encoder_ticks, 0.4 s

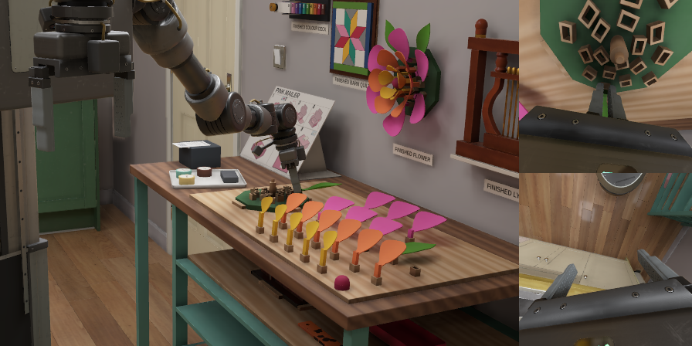R joints 124 36 -118 108 -75 24 159, 505 -278 1260, 0 0 -100, 0 100 0, 110. L joints 2 40 106 47 -15 -81 -56, 81 862 897, 22 14 -96, -53 85 0, 10. Torso joints 927. Base. Camera 1203 -893 1432, -57 79 -23, 81 59 2
3460,2453,709,3279,1193,2318,3858,110,2069,2509,3253,2584,1880,1132,1409,10,927,0,0,2048

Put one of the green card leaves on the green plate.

3460,2453,709,3279,1193,2319,3857,110,2069,2508,3252,2584,1880,1133,1409,15,927,0,0,2048
